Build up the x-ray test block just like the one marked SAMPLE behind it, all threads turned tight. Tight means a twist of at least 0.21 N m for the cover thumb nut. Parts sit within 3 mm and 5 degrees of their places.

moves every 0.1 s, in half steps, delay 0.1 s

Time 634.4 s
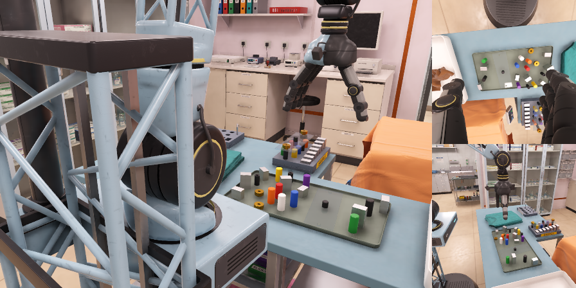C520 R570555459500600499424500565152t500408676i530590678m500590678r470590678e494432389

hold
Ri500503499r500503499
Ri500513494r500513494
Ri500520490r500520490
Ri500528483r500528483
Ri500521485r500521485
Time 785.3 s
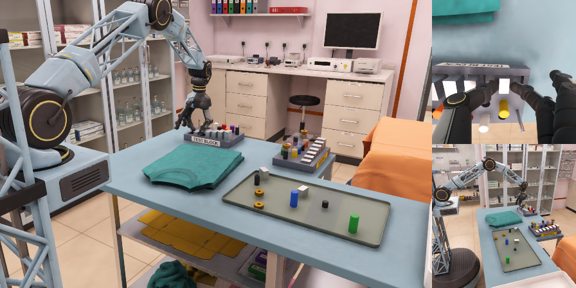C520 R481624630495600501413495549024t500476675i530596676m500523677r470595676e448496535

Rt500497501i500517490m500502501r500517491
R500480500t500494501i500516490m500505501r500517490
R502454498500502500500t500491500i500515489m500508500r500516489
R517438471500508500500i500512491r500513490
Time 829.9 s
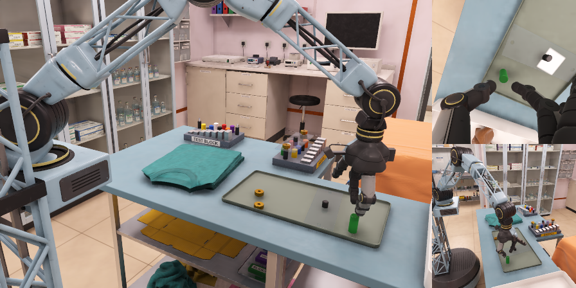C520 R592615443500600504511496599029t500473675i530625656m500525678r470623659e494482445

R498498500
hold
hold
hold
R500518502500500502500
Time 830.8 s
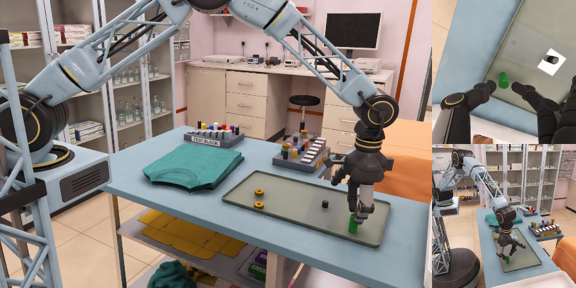C520 R592622443500600504511496599029t500473675i530625656m500525678r470623659e496485445

hold
R498502500t500504500m500496500
Rt500504500m500496500
Rm500496500
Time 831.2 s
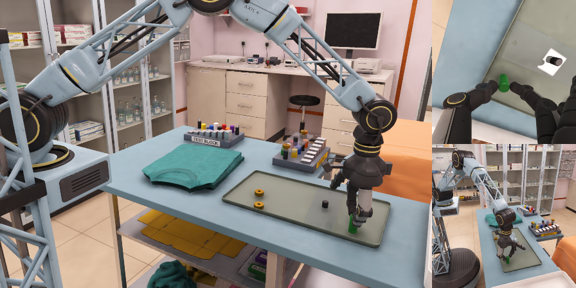C520 R591624443500600504511496599021t500477675i530625656m500521678r470622660e497486445

Rt500499500m500501500
Rt500504499i500497503m500493498r500502498
R500484502t500509497i500493506m500485494r500498502
R499458504t500513495i500493506m500479491r500494505
R493426517500496500500t500513495i500492506m500481492r500492506
R480404540500494500500t500514495i500492506m500480492r500491506
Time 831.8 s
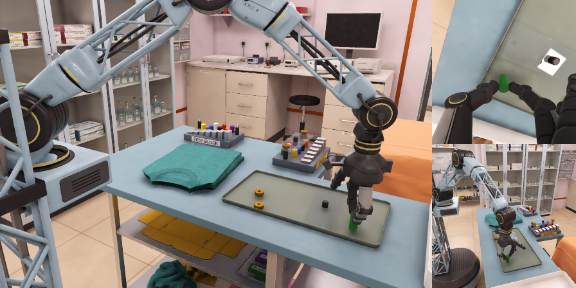C520 R591621443500600504511496599016t500478675i530620661m500518677r470619662e496485445

R465410573500494500500i500492506r500493505
R450440602500494500500i500492505r500492505
R441474621498492502500i500492505r500492505
R438494628498492502500i500492505
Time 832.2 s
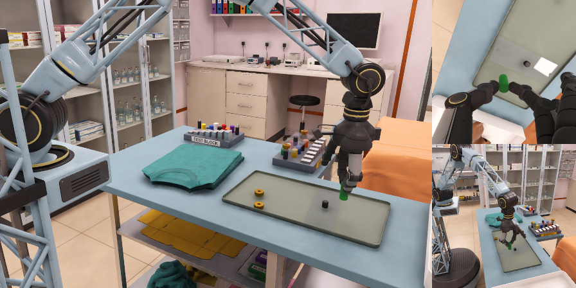C520 R585604456500600504507496600016t500479675i530610668m500518677r470609669e486473451

R438498630500492502500i500492505r500495503e464476565
R438500628500494500500i500493504r500496502
R438500630500494500500
R438500630500492502500
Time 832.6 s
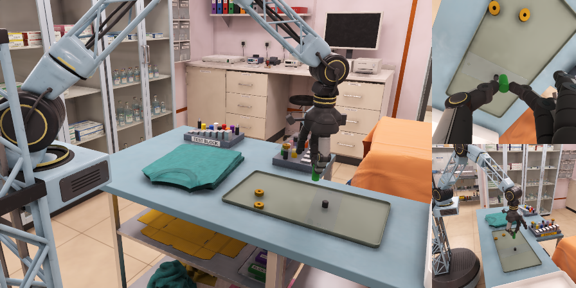C520 R573603482500600504502496600016t500479675i530601674m500518677r470602674e479468463

R438498628502492502500i500498501r500497501
R438500628502492502500
R438500628500494500500r500497501
R440500630500494500500i500499500r500497501
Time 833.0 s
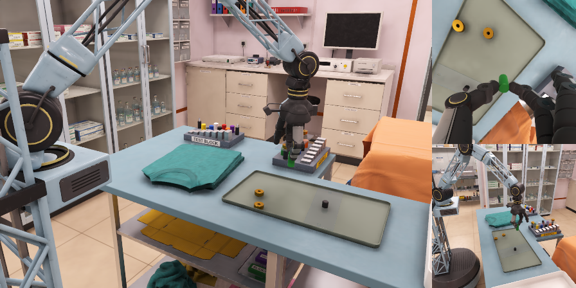C520 R560603508499600504496496600016t500479675i530598675m500518677r470598675e472465474

R438500630500492500500
R438500628502492500500i500499500
R438498628502492500500i500497501
R438498628502492502500
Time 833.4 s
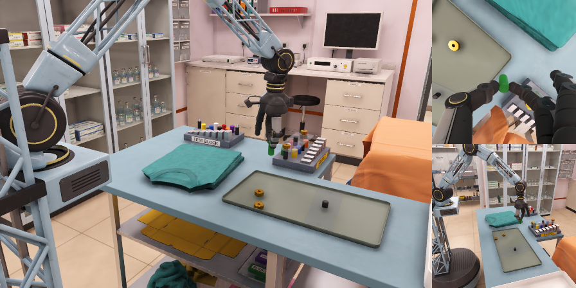C520 R548603534499600504491496600016t500479675i530597675m500518677r470595676e466465486

R440500628500492502500
R440500628500494500500
R438498630502494500500
R438498628502492500500e470524566
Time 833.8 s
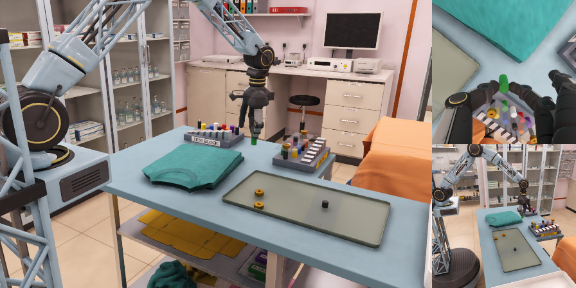C520 R536603560499600504487496599016t500479675i530594676m500518677r470595676e461468498

R438502628502492500500e471528568
R438500630500492500500e472532565
R438500628500494500500
R440498626502494500500
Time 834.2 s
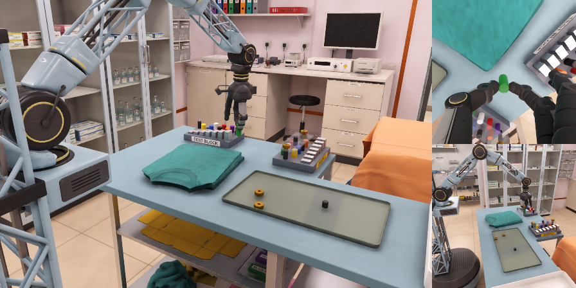C520 R523603587499600504481496598016t500479675i530594676m500518677r470595676e456474511

R438500628502494500500
R438500628502492500500
R440500630502492500500
R440500628502492500500
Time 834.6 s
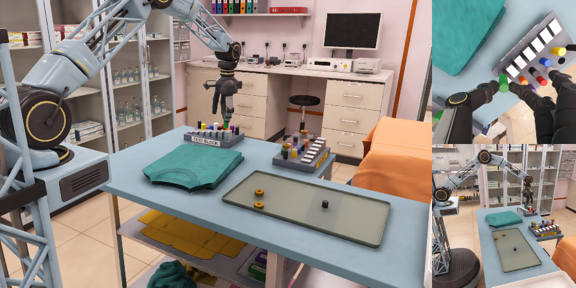C520 R509603616498600504476496597016t500479675i530594676m500518677r470595676e450487527

R440500628502494500500
R440504628502494500500
R446516616502494500500
R455534597502494500500
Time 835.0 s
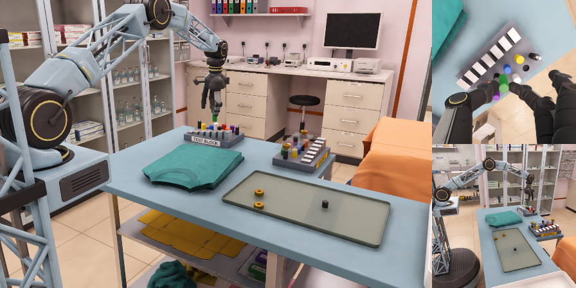C520 R497604642498600504472496596016t500479675i530594676m500518677r470595676e446505542

R472548563
R487552531502498500500
R499538506
R502518498
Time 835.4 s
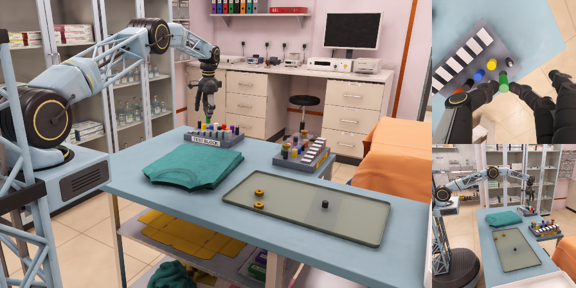C520 R492612653498600504469496595016t500479675i530594676m500518677r470595676e445517547

R500504498
hold
hold
R500506502498500498500
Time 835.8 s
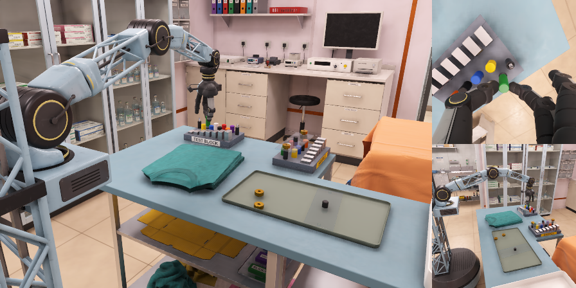C520 R492614653499600505469495595016t500479675i530594676m500518677r470595676e445517547

R500512502
R500518502
R502518500
R502524500
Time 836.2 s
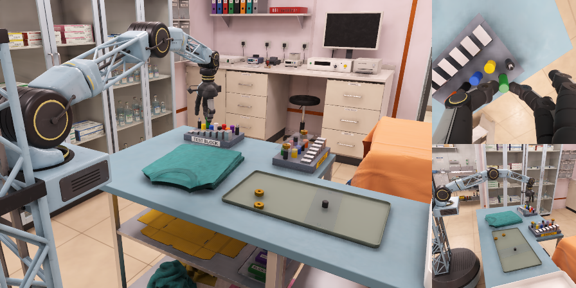C520 R492617653499600503469497595016t500479675i530594676m500518677r470595676e445519548

R500530500
R500522500
R500508500
hold
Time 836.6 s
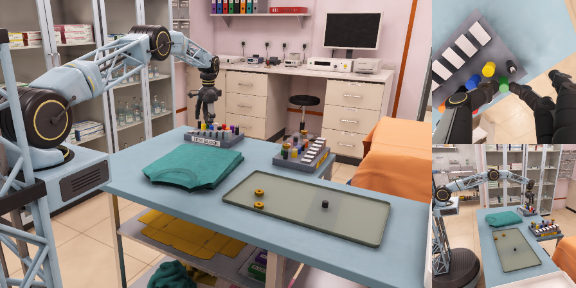C520 R492622653499600503469497595016t500479675i530594676m500518677r470595676e445522549

hold
R500500500498500500500t500507498m500490497
Rt500500501m500499500
Rt500499500m500501500
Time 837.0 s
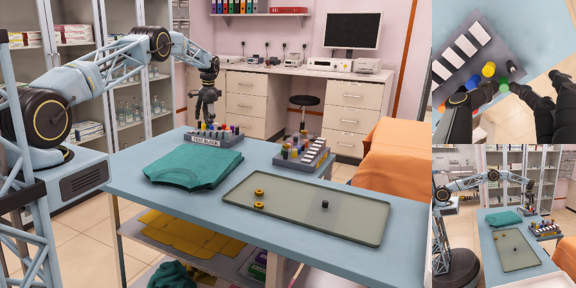C520 R492622653499600503469497595017t500479675i530594676m500519678r470595676e445523549

hold
Rt500499499m500500499
Rm500501499
Rt500497500m500502500
Rm500502500
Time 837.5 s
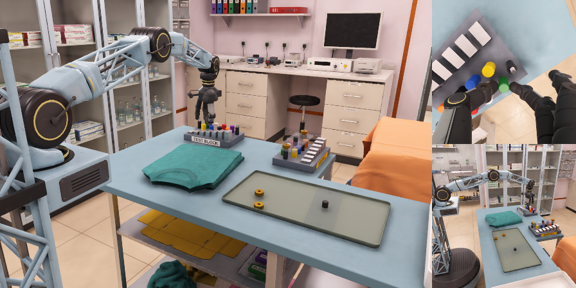C520 R492622653499600503469497595021t500476675i530594676m500521677r470595676e445523549

R500484498
R500458498i500515492m500502500r500514493
R507434483500502500500i500520489r500520489
R523424454500506500500i500522486m500501501r500522486
R541436420500510500500i500515489r500515489
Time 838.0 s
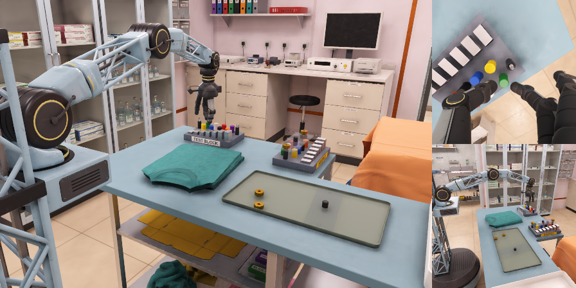C520 R493613651499600503470497595025t500475675i530610668m500523677r470610668e445513546

R555462392500514500500i500511492r500511492
R561490376500514500500i500507495
R562498372500514500500i500504497r500504497
R562498372500514500500e518426438
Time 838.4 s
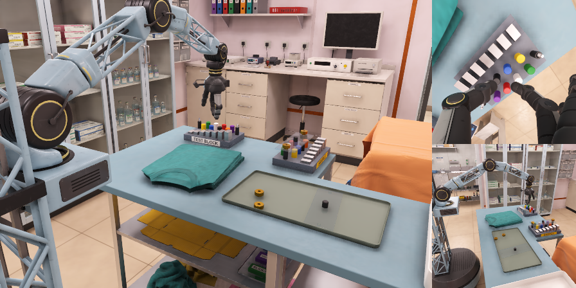C520 R503607633500600503478497597026t500474675i530623658m500524678r470623659e448496536

R564498374498516500500
R564500374498514500500
R564500374498514500500
R564500374498514500500
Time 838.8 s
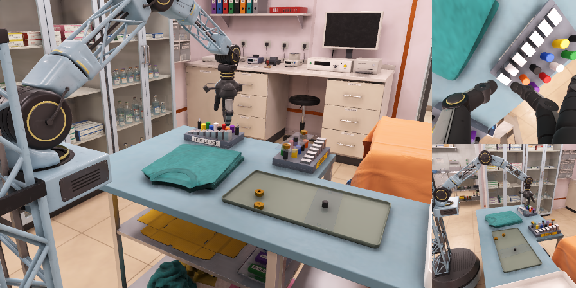C520 R515606607500600504488496599026t500474675i530624657m500524678r470625657e452482523

R562500374498516500500
R562500374500516500500
R562500374500514500500
R564500374500514500500
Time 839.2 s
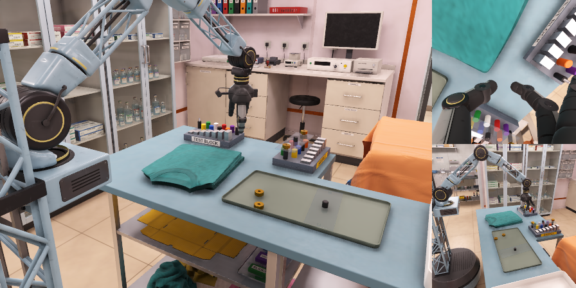C520 R528606581501600504499496600026t500474675i530624657m500524678r470625657e457474510

R565500376498514500500
R564500374498514500500
R564500374498514500500
R564500374500516500500e524488451
